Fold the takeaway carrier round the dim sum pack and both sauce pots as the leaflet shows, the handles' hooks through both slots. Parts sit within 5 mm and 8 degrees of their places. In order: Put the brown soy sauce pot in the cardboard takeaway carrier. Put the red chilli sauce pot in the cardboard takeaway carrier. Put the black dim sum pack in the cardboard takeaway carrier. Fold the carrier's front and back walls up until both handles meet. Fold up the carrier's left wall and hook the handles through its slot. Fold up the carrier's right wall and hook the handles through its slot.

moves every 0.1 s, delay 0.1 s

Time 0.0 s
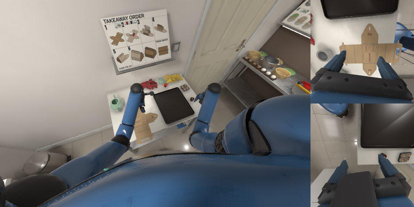C559 R592685356502600507444495583094e561653282 L477685355506600507512506401094e456646276

hold
B500499504
B501495513
B503490525
B504485537
B505480548
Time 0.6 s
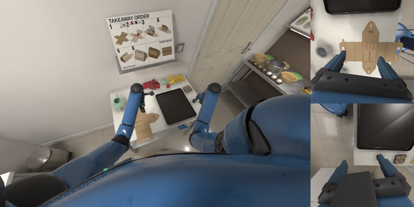C559 R592685357502600508444495583094e562653282 L478685356506600507512507401094e457646277

B506477557
B507475564
R500500500 L500500500 B508473570
B508471574
B508471574
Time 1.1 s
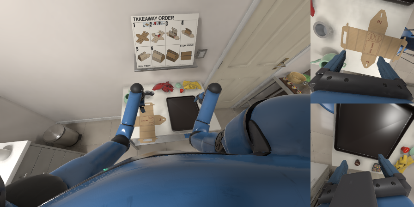C559 R592685356501600507445495583094e561653280 L477685355506600507512506401094e456646277

B508472572
B508473568
B507475562
B506479554
B504483545
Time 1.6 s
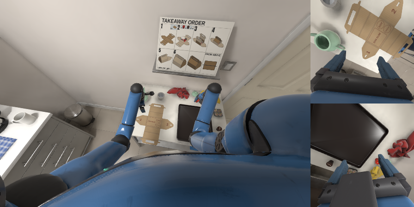C559 R592685356501600507445495583094e561653281 L477685355506600507512506401094e456646276

B503487534
B502491522
B501496510
hold
hold
